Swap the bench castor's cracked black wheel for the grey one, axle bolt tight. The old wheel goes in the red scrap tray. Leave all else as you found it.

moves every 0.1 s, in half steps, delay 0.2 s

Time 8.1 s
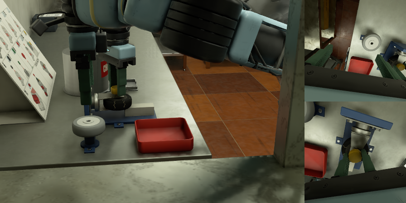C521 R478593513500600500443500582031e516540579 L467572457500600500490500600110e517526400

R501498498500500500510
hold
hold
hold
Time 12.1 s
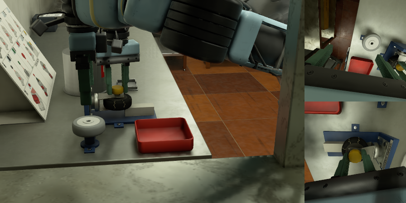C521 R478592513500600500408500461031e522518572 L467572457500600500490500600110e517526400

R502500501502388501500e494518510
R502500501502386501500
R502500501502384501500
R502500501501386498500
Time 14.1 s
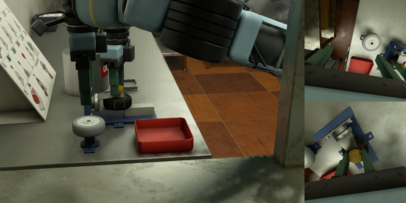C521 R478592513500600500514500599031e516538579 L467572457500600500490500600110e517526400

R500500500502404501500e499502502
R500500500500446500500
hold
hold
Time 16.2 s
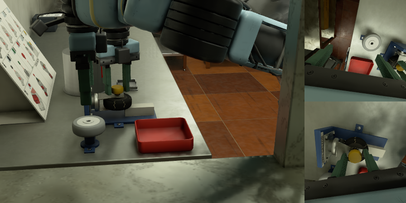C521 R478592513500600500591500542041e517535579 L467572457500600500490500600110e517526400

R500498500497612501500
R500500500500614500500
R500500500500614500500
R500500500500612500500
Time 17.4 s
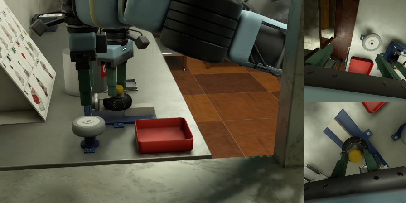C521 R478592513500600500461500408041e520523575 L467572457500600500490500600110e517526400

R500500500500576500500
R500500500498532499500
R500500500
R500500500500498500460
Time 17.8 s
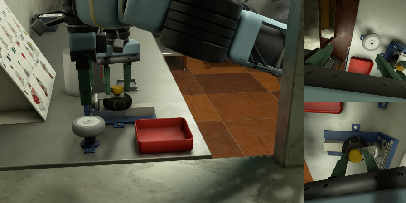C521 R478592513500600500407500464041e522519573 L467572457500600500490500600110e517526400

hold
R500500500
R502500501500500500500
R502500501500498500500
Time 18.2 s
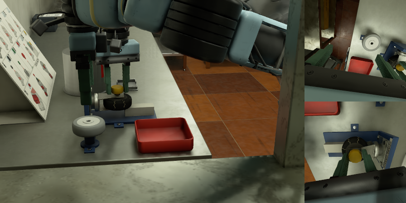C521 R478592513500600500405500470032e522519573 L467572457500600500490500600110e517526400

R502500501500462500500e499502502
R500500500500418500500
R502500501502392501500
R502500501502388501500 L500500500
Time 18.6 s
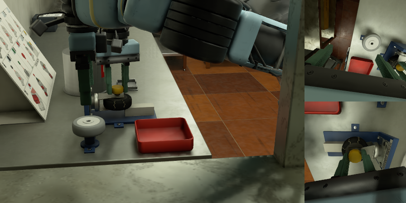C521 R478592513500600500406500467031e522519573 L467572457500600500490500600110e517526400

R502500501500386500500
R502500501501386498500
R502500501503386499500e496516507
R502500501502388501500
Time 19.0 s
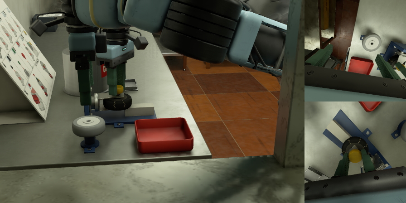C521 R477592513500600500466499406031e520524576 L467572457500600500490500600110e517526400

R502498501502388501500
R502498501503386499500
R502498501503386499500
R502498501503386502500e496514503
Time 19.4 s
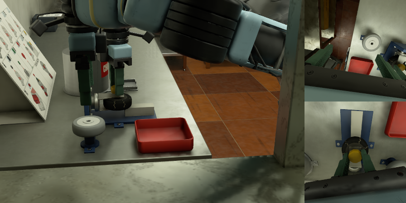C521 R477592513500600499547499412031e519528577 L467572457500600500490500600110e517526400

R502498501503386502500
R502498501502386501500
R502498501501388503500e499510506
R502498501501388503500
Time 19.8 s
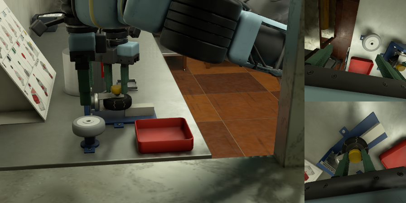C521 R478592513501600500597499476031e518532578 L467572457500600500490500600110e517526400

R502498501501386503500
R502498501501386503500
R500498500501386503500
R500498500499386502500e497510501
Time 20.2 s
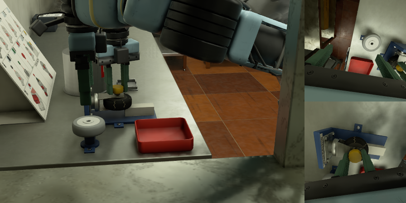C521 R478592513501600500583499556031e517536578 L467572457500600500490500600110e517526400

R500498500500388500500
R500498500500388500500
R500498500500386500500e498510503
R500498500502388501500
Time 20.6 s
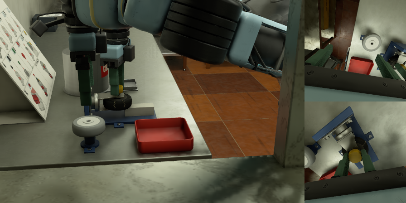C521 R478592513500600500514500599031e516538579 L467572457500600500490500600110e517527400

R500498500500424500500
R500498500500468500500
hold
hold
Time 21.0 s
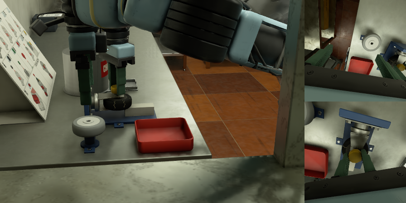C521 R478592513500600500444501583031e516541579 L467572457500600500490500600110e517526400

R500498500500500500510
hold
hold
hold
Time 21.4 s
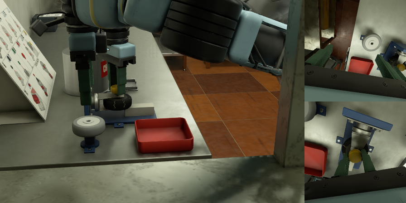C521 R478592513500600500442500581031e516541579 L467572457500600500490500600110e517526400

R500502500500504500500
R500502500500538500500
R500500500500582500500e501488498
R500500500500606500500
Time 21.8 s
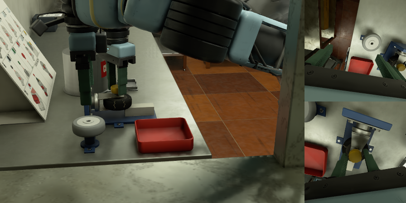C521 R478592513500600500445500584041e516541579 L467572457500600500490500600110e517526400

R501500498500612500500
R502502501498614499500e503486499
R500500500498614499500
R500498500497614501500
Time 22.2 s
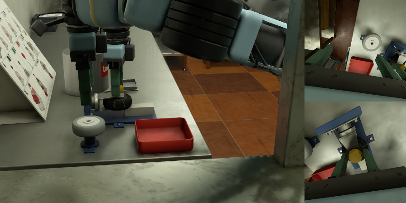C521 R478592513500600500519500598041e516539579 L467572457500600500490500600110e517526400

R500500500500614500500
R499500502500612500500e504484497
R500500500498612499500
R500498500498614499500
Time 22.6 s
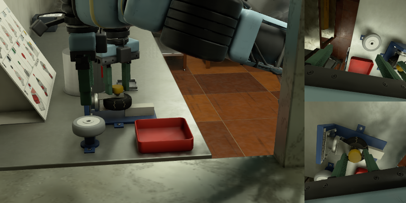C521 R478592513500600500586500551041e517536579 L467572457500600500490500600110e517526400

R500498500500614500500e506478497
R500500500500614500500
R500500500500614500500
R500500500498612499500
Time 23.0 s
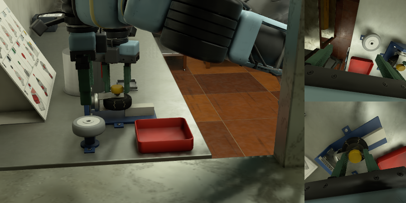C521 R478592513500600500596500471041e518532578 L467572457500600500490500600110e517526400

R500502500499612502500
R500500500500614500500e506480494
R501500498498612499500
R500500500500612500500
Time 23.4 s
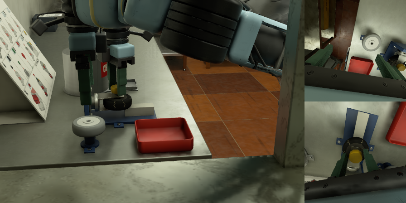C521 R478592513500600500542500409041e519529577 L467572457500600500490500600110e517526400

R500500500500614500500e509474492
R500500500500614500500
R500498500500614500500
R500500500500612500500
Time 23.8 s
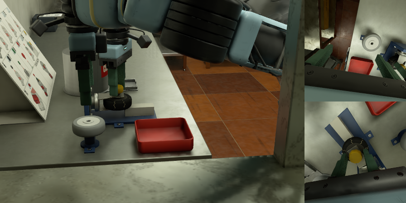C521 R478592513500600500461500408041e520524575 L467572457500600500490500600110e517526400

R499500502497610501500
R499500502497576501500
R500500500500532500500
hold
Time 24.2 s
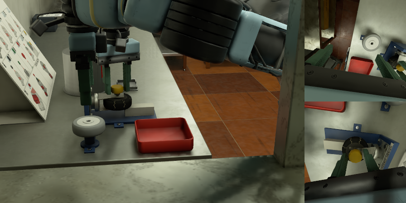C521 R478592513500600500410500457041e522520573 L467572457500600500490500600110e517526400

R500500500500500500460
hold
hold
hold
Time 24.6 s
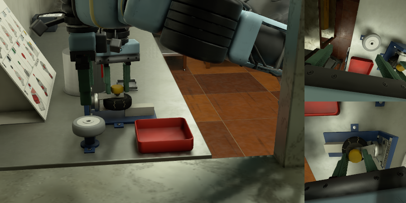C521 R478592513500600500404500471032e522519573 L467572457500600500490500600110e517526400

R502500501500496500500
R502500501500462500500e499502502
R502500501501418498500
R502500501503392499500
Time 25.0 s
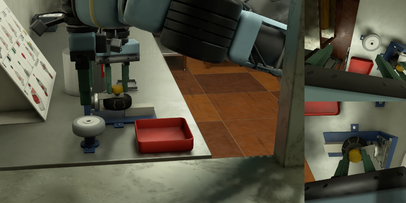C521 R478592513500600500406500467031e522519573 L467572457500600500490500600110e517526400

R502498501502386501500
R502498501502386501500
R502498501503386499500
R502498501503386499500e494518503
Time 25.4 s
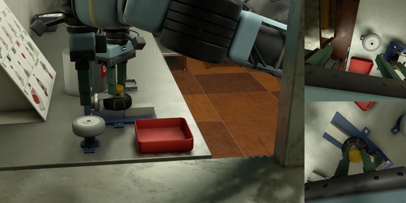C521 R477592513499600500456499410031e520523575 L467572457500600500490500600110e517526400

R502498501503388499500
R502498501503386499500
R502498501504386500500
R502498501503386502500e498510503
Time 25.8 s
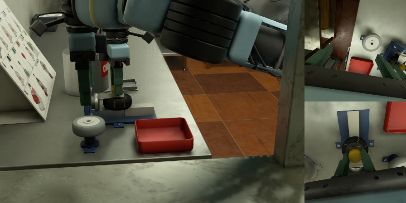C521 R477592513500600499537499407031e519528577 L467572457500600500490500600110e517526400

R502498501503386502500
R502498501503386502500
R502498501503386502500
R502498501501386503500
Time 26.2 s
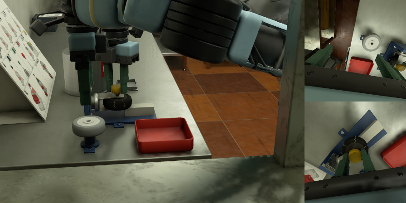C521 R478592513501600499590499456031e518531578 L467572457500600500490500600110e517526400

R502498501501386503500
R502498501501388503500e498510503
R500498500501388503500
R500498500499386502500
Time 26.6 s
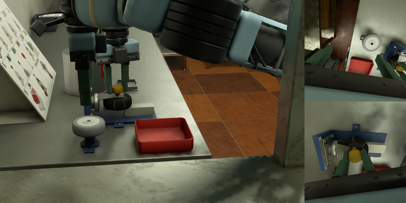C521 R478592513501600500588499547031e517535578 L467572457500600500490500600110e517526400

R500498500499386502500e501508507
R500498500499386502500
R500498500500386500500
R500498500500386500500
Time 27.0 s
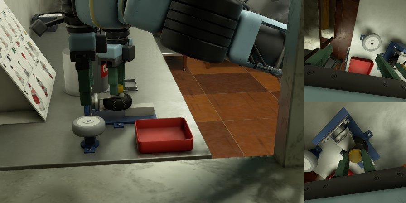C521 R478592513500600500524500597031e516538579 L467572457500600500490500600110e517526400

R500498500500390500500
R500498500500424500500
R500498500500468500500
hold
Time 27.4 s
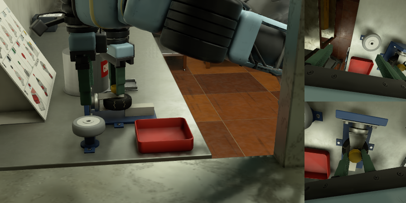C521 R478592513500600500454500589031e516540579 L467572457500600500490500600110e517526400

hold
R500498500500500500510
hold
hold
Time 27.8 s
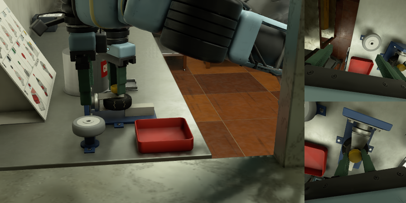C521 R478592513500600500442500581031e516541579 L467572457500600500490500600110e517526400

hold
R500502500500504500500
R500502500500538500500e500490500
R500500500500582500500
R500498500500606500500
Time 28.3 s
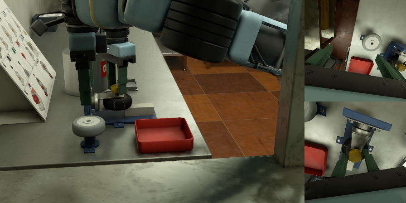C521 R478591513500600500442500581041e516541579 L467572457500600500490500600110e517526400

R501500498498612499500
R500500500498614499500e503486499
R500500500500614500500
R500500500500614500500
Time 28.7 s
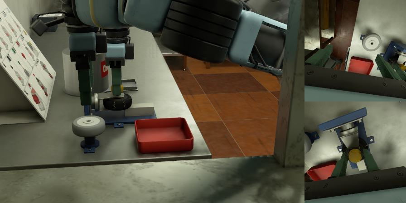C521 R478591513500600500498500600041e516539579 L467572457500600500490500600110e517526400

R500502500498614499500
R499500502497614501500e504482500
R499500502500614500500
R502500501500614500500
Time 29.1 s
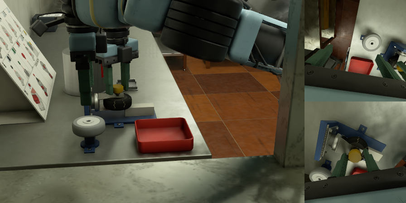C521 R478592513500600500580500560041e517536579 L467572457500600500490500600110e517526400

R501498498500612500500
R500500500498612499500
R500500500498614499500e505480496
R500500500500614500500
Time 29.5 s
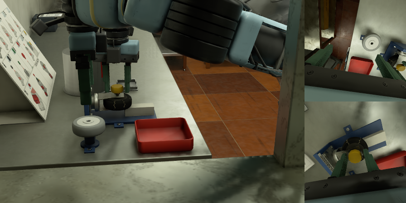C521 R478592513500600500598500481041e518533578 L467572457500600500490500600110e517527400

R500500500500612500500
R500500500500612500500
R500498500500614500500e507478495
R500500500499614502500
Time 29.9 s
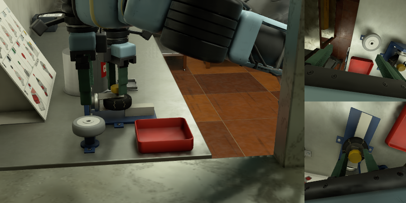C521 R478592513500600500552500414041e519529577 L467572457500600500490500600110e517526400

R500500500499614502500
R500502500498612499500e508478491
R500500500498612499500
R500498500500614500500
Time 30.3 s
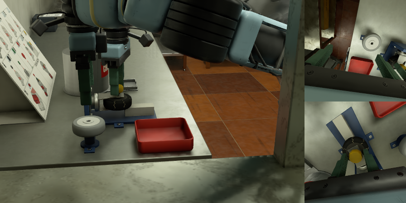C521 R478592513500600500471500404041e520525576 L467572457500600500490500600110e517526400

R500498500500610500500
R500500500498576499500
R500502500498532499500
R500500500500506500500
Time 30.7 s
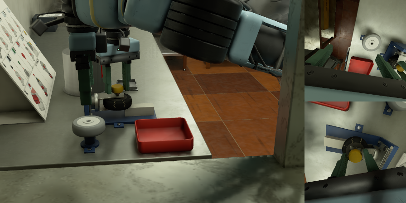C521 R478591513500600500410500457041e522520573 L467572457500600500490500600110e517526400

R500500500500500500460
hold
hold
hold
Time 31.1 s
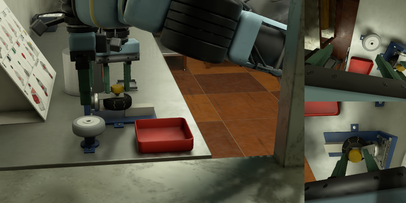C521 R478592513500600500404500470034e522519573 L467572457500600500490500600110e517526400

R502500501500496500500
R502500501502462501500
R502500501502418501500
R502498501500392500500e492518509
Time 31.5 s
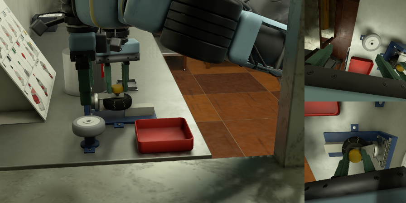C521 R478592513500600500405500469031e522519573 L467572457500600500490500600110e517526400

R502498501501386498500
R502498501502386501500
R502498501502386501500
R502498501503386499500
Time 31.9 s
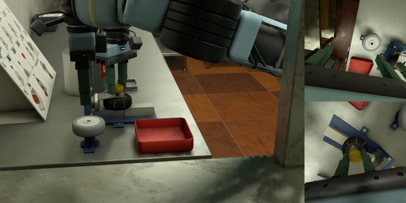C521 R478592513500600500447500415031e520523575 L467572457500600500490500600110e517526400

R502496501503386499500
R502496501503386499500e497514505
R502496501503386499500
R502496501503386502500
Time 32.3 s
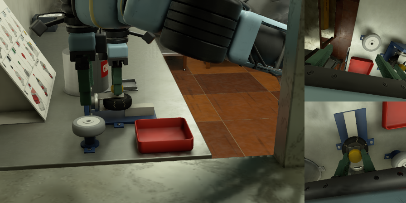C521 R478592513500600499527499404031e519528577 L467572457500600500490500600110e517526400

R502496501503386502500
R502496501503386502500
R502496501502386501500e497510501
R502494501501386503500
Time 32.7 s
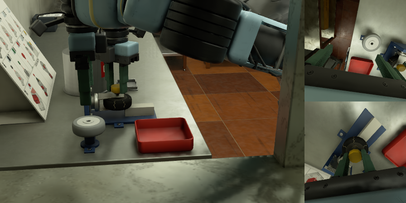C521 R478592513501600499590499456031e518532578 L466572457500600500490500600110e517526400

R502494501501386503500
R502494501501386503500
R500494500501386503500e499506502
R500494500501386503500
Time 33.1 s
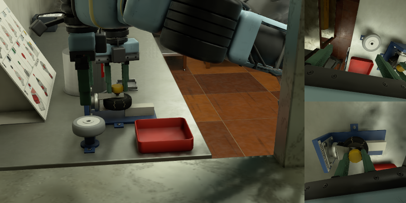C521 R478591513501600500593499537031e517535578 L466572457500600500490500600110e517526400

R500494500499386502500
R500492500500386500500
R500492500500388500500
R500492500500388500500
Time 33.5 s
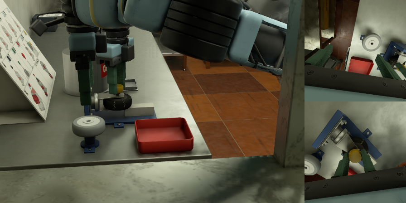C521 R478591513500600500544500590031e516538579 L467572457500600500490500600110e517526400

R500492500500390500500e499502502
R502500501502424501500
R500502500502468501500
hold
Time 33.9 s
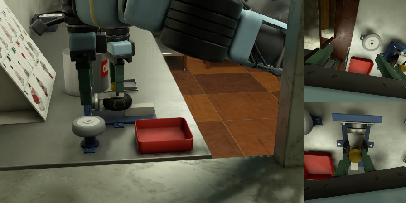C521 R478590513500600500454500589031e516540579 L467572457500600500490500600110e517526400

hold
R500492500
R500482500
R500464500
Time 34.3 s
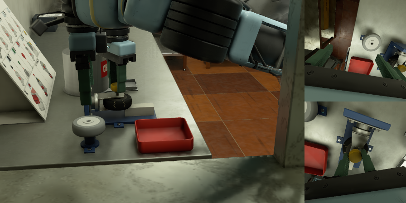C521 R478590513500600500442500581031e516540579 L467572457500600500490500600110e517526400

R502452501 L500500500500500500490
R501446507500502500500 L501500503
R500450516500506500500 L503502511
R499462538500512500500 L506506533
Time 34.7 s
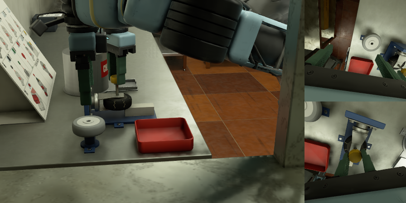C521 R478584513500600500442500581031e517537578 L467572457500600500490500600103e517526400

R500476562500520500500 L510510556
R501490583498526499500 L516516582
R501496597498530499500e529498574 L518518598e480494564
R500500601500532500500e534498574 L522520604500498500500
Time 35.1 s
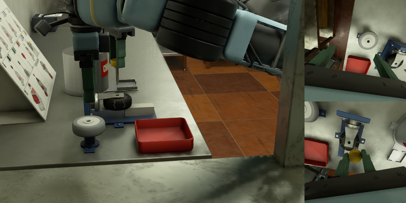C521 R478575520500600500449500586031e519533584 L468573464500600500490500600100e515526404

R501500599500532500500e536502571 L522518604
R501500599501532498500e540504568 L522520604
R500500598501534498500 L519520605
R500500594500532500500 L519520600
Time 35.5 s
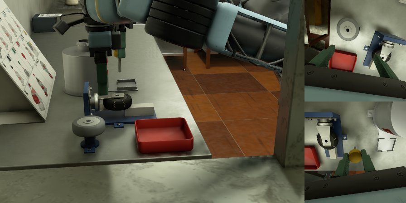C521 R478575539500600500468500595031e526533600 L472577483500600500489501599100e511526419

R500498585500528500500 L519518593
R500498564500520500500 L514514570
R501500539502512501500 L509508544
R500500516 L504504518
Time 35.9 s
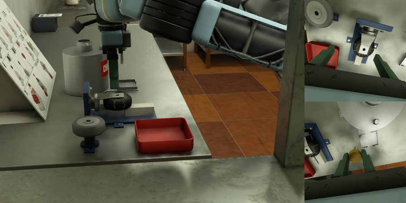C521 R479575561500600499493501600031e534535612 L477582507501600500489501599100e509528437

hold
L498500499
R500500500
L500502500500500500492
